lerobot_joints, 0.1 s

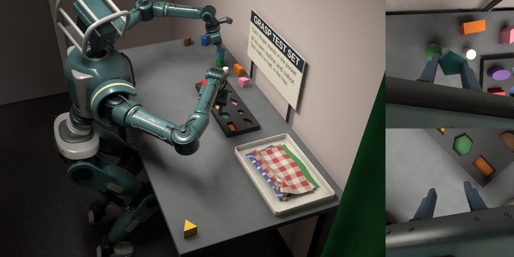R joints 91 59 -78 111 101 -87 -2, 434 -209 113, 7 26 -96, 82 -56 -9, 53. L joints 102 32 -101 66 96 -74 19, 642 212 107, 30 -8 -95, -26 -96 0, 40. Torso joints 269. Base. Camera -117 -1516 1247, 25 71 -66, 94 -33 0
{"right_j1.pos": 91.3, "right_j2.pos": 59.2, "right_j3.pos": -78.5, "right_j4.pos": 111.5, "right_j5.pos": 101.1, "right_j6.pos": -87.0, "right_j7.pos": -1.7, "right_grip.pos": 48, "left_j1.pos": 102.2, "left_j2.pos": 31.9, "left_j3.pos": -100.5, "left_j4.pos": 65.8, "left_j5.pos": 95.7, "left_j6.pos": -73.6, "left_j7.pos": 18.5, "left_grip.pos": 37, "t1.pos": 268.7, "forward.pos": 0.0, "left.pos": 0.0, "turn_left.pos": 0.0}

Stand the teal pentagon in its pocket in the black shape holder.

{"right_j1.pos": 91.7, "right_j2.pos": 69.0, "right_j3.pos": -78.1, "right_j4.pos": 116.3, "right_j5.pos": 102.1, "right_j6.pos": -89.3, "right_j7.pos": -0.3, "right_grip.pos": 48, "left_j1.pos": 103.2, "left_j2.pos": 29.8, "left_j3.pos": -101.9, "left_j4.pos": 67.3, "left_j5.pos": 96.7, "left_j6.pos": -73.1, "left_j7.pos": 21.5, "left_grip.pos": 28, "t1.pos": 269.0, "forward.pos": 0.0, "left.pos": 0.0, "turn_left.pos": 0.0}
